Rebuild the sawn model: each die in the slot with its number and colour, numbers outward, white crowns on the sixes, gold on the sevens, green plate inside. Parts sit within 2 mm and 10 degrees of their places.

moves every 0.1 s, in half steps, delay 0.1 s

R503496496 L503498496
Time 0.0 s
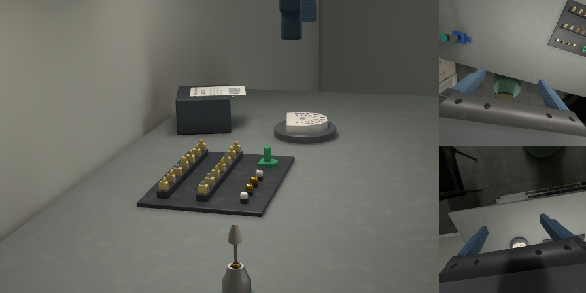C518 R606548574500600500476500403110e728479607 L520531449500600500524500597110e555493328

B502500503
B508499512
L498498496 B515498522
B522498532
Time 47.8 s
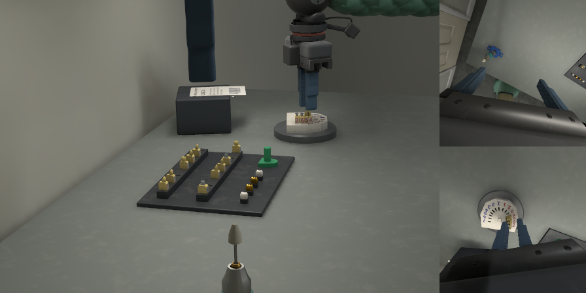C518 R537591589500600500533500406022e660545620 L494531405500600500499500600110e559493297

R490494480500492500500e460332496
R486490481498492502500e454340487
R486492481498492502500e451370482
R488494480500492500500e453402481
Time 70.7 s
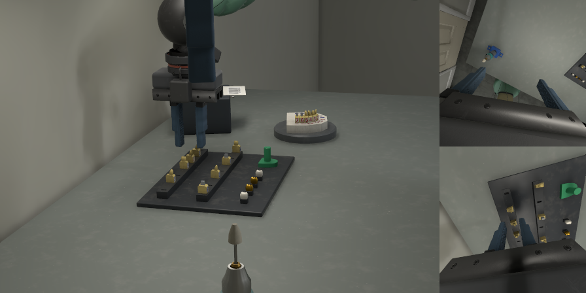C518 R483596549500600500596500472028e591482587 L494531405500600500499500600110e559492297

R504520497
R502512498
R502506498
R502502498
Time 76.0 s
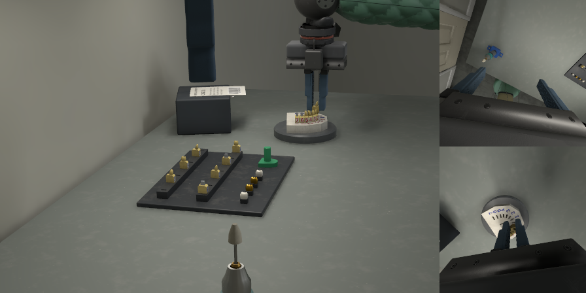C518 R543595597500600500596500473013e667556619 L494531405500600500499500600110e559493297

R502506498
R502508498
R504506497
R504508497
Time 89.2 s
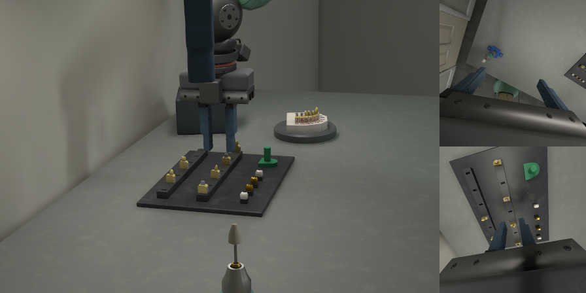C518 R495592531500600501596500473027e594475586 L494531405500600500499500600110e559492297

R498512492
hold
R502498500
hold
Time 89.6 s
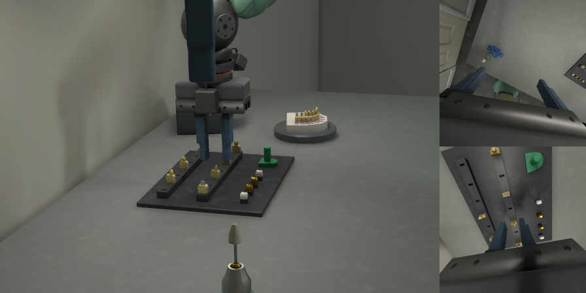C518 R494595529501600500596499472027e590476584 L494531405500600500499500600110e559492297

hold
R502506498500500502500
R504518499500500502495
R504522499
R502518500
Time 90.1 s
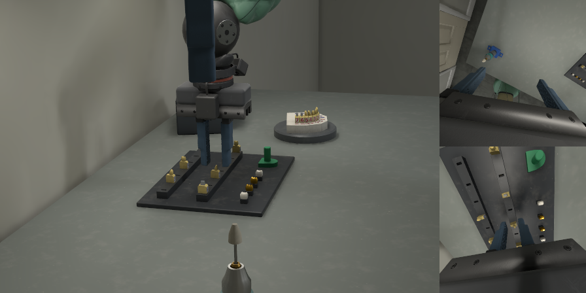C518 R494598529500600500596500472022e590477584 L494531405500600500499500600110e559492297

R502512498
R504506497
hold
hold
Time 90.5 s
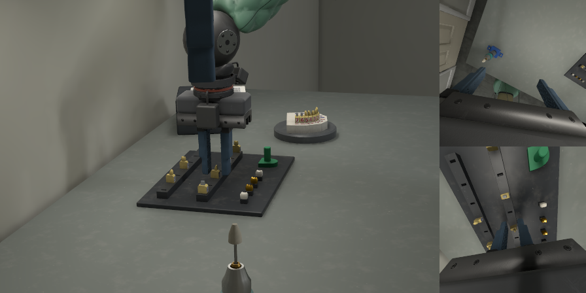C518 R494601529500600500596500472022e588479583 L494531405500600500499500600110e559492297

R502496500500500500478
hold
hold
hold
hold
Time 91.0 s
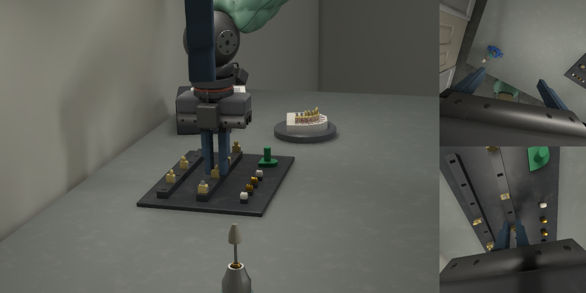C518 R494601529500600500596500472013e588479583 L494531405500600500499500600110e559492297

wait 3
R502492498
R502490498
R502486498
R504482499
R504470499
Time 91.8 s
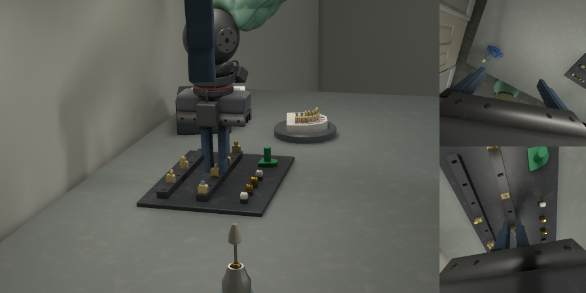C518 R494600529500600500596500472013e589478583 L494531405500600500499500600110e559492297

R504460501
R511442512500494500500
R522430528500488500500
R540442553500480500500
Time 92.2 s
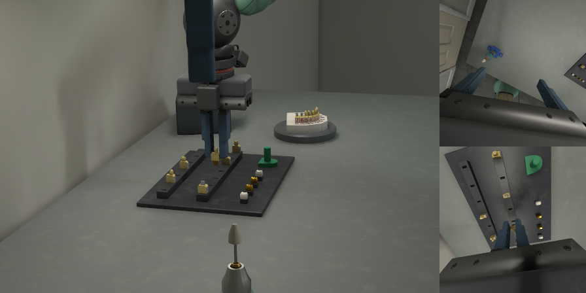C518 R495592530500600500596500474013e593476585 L494531405500600500499500600110e559492297

R553464577502476500500
R560482590502474500500
R562494591502474498500
R562498591500474498500
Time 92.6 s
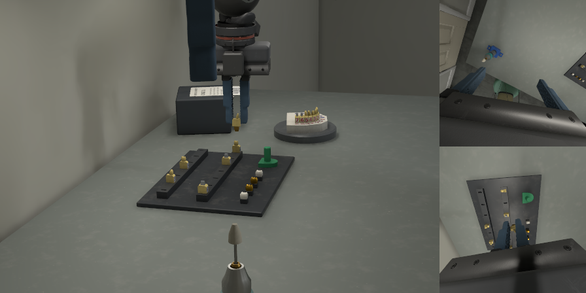C518 R505584546499600500600501490013e610478598 L495531405500600500499500600110e559492297

R561496589502474500500
R564496591502474500500
R565494595502472500500
R564496593502474500500
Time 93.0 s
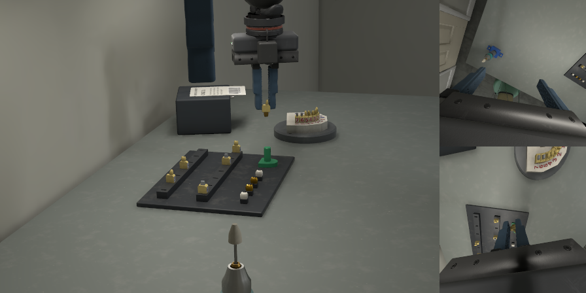C518 R518584566499600500599501510013e631491611 L494531405500600500499500600110e559492297

R564496593502474498500
R556498580502476498500
R550498571502480500500
R549500567502482500500
